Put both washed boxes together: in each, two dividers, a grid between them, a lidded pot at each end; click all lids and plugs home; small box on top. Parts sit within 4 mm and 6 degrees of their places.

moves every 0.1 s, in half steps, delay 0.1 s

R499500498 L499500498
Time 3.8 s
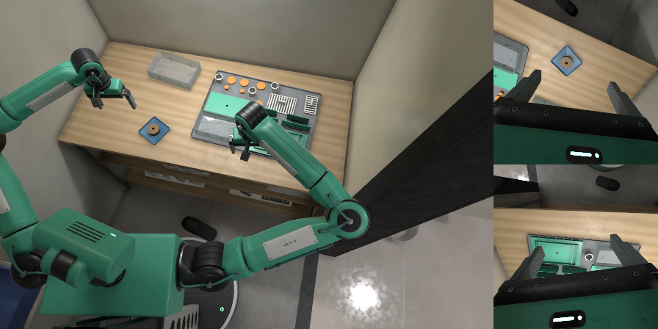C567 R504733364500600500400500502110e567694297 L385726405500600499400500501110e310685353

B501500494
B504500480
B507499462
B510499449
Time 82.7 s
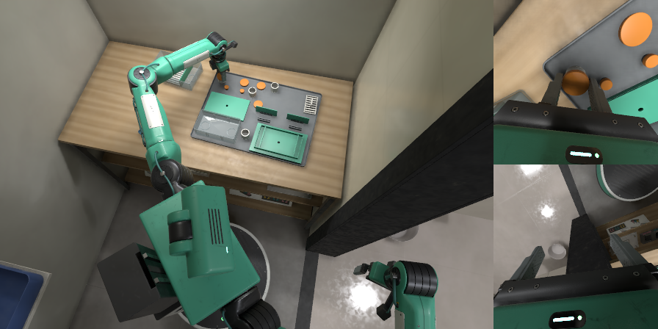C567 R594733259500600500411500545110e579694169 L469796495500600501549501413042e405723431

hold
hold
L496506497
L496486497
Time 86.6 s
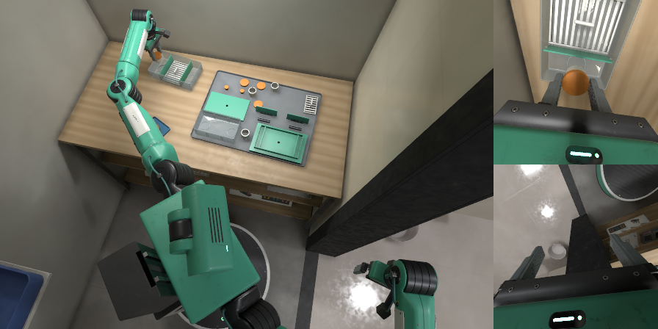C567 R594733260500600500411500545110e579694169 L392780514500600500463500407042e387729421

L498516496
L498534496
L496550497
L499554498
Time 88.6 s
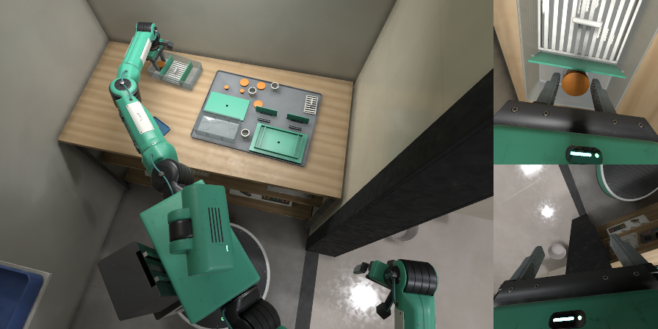C567 R594733260500600500411500545110e579694169 L392796514500600500463500407051e388729422

L527440491500508500500
L559450484500514500500
L583466479500520500500
L598478476500524500500
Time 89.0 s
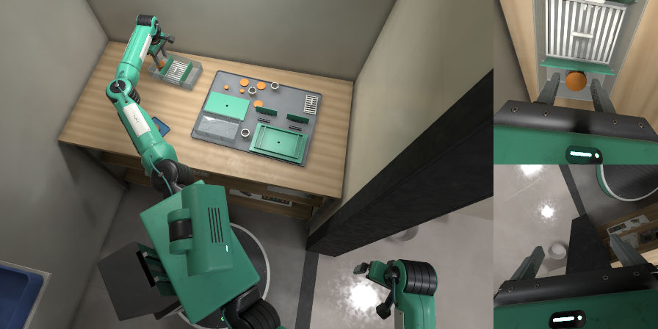C567 R594733260500600500411500545110e579694169 L400784512500600501456501410051e385729420

L604488475500526500500
L602492476500526500500
L604494475499526498500
L604494475499524498500
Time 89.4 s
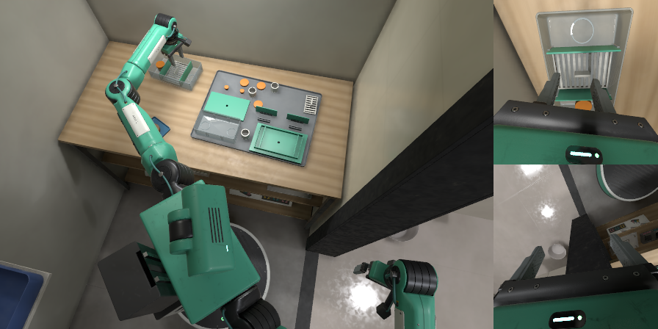C567 R594733260500600500411500545110e579694169 L423781507500600501440500420051e387728421

L604496475500524500500
L606496474500526500500
L604498475499526498500
L604500475499526498500
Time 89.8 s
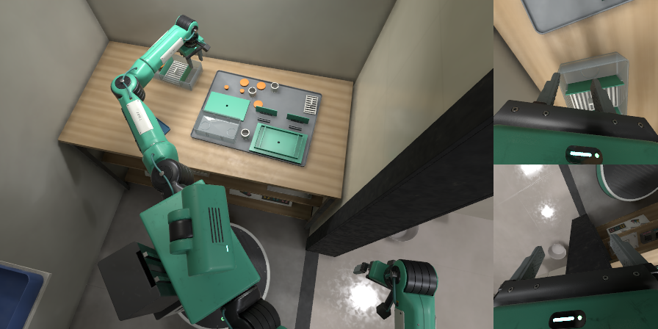C567 R594733260500600500411500545110e579694169 L445781502500600501426500433051e394725426

L604504475500526500500
L604508475500526500500e554480523
L604510475500526500500e558478523
L604510475499526498500e560480522
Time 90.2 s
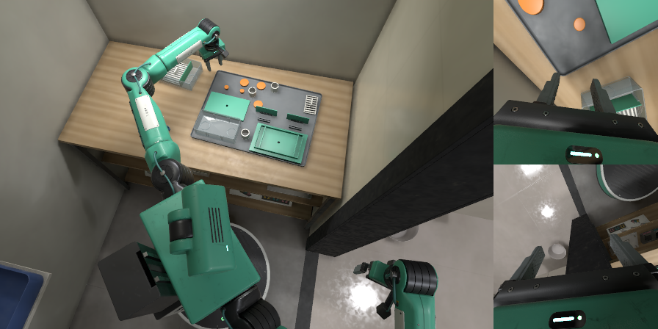C567 R594733260500600500411500545110e579694169 L468782497500600500414500449051e406721431

L602512476500524500500
L604514475500524500500
L602516476500526500500
L600516477501526497500
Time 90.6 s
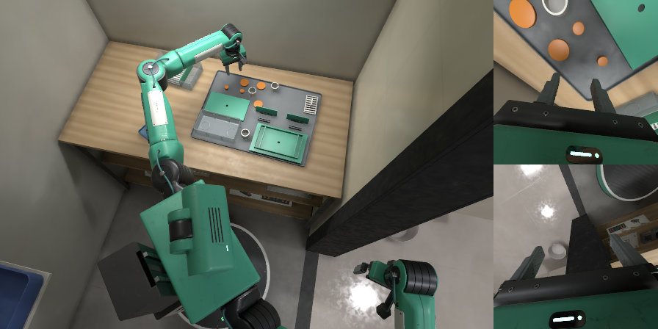C567 R594733260500600500411500545110e579694169 L491785491499600500406499466051e421719435

L599518475501524497500
L595522475500524500500e578494508
L580524481500520500500
L560524486502514499500
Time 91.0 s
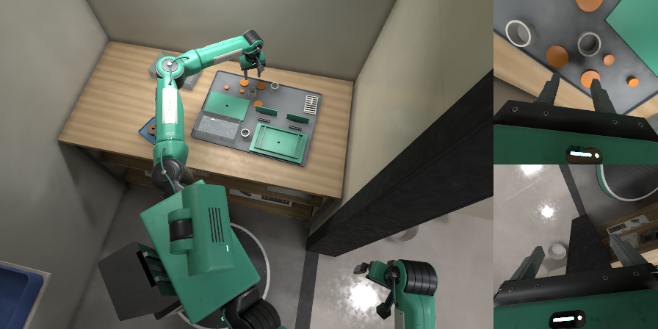C567 R594733260500600500411500545110e579694169 L512789486499600500401499484051e437718437

L530516492502508499500
L510506497
L499500498499500498500
L499500498
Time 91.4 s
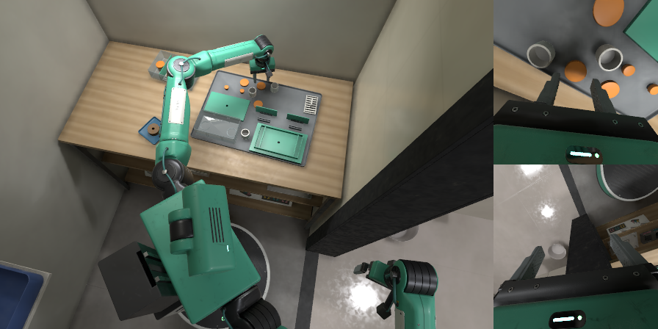C567 R594733260500600500411500545110e579694169 L518792485500600500401500489051e440719437

hold
L499512498
L497526499
L497538499
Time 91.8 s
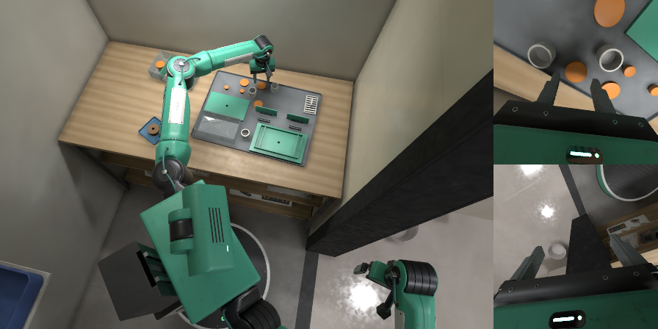C567 R594733260500600500411500545110e579694169 L518794485500600500401500488051e441720437

L499542498
L499536498
L499526498
L499514498
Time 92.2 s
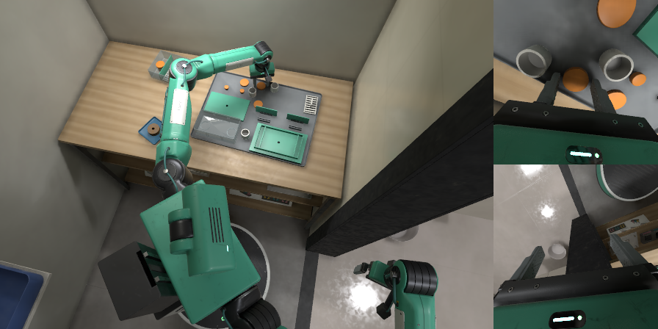C567 R594733260500600500411500545110e579694169 L518802485500600500401500488051e442723437

L500506500
hold
hold
L497500499500500500460
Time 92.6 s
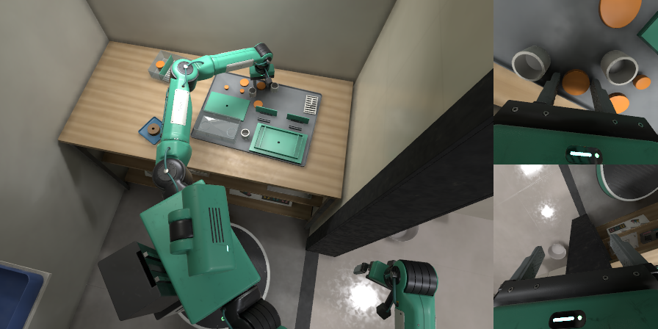C567 R594733260500600500411500545110e579694169 L518803485500600500401500488051e442723437

L497500499500500500460
L499500498500500500490
L499502498500500500490
L499500498500500500490
L497486499
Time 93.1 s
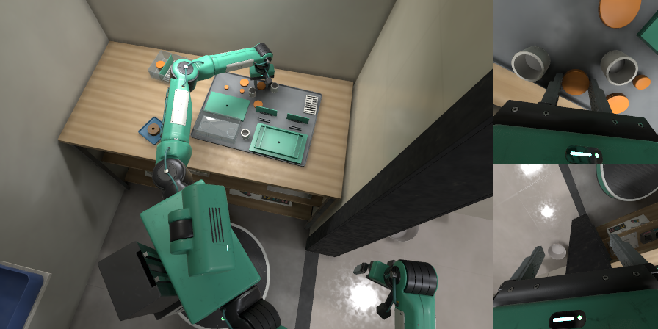C567 R594733260500600500411500545110e579694169 L518803485500600500401500488043e442723437

L497466499
L499450498
L499448498
L499464498e496480497
